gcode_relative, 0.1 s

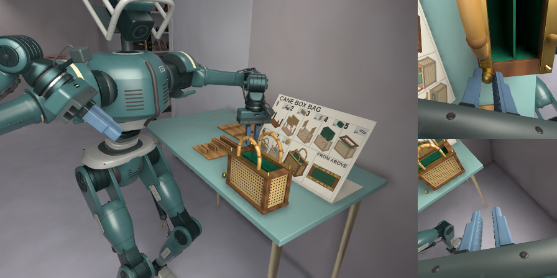R 353 -276 1118, 50 50 -71, 71 -70 1, 17. L 387 238 937, 0 0 -100, -65 -76 0, 18. Base. Camera 809 -547 1321, -57 72 -40, 78 63 2

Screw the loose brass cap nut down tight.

T2 G91 G1 X0.9 Y-0.2 Z0.0 A0.0 B0.0 C-4.2 S0.0
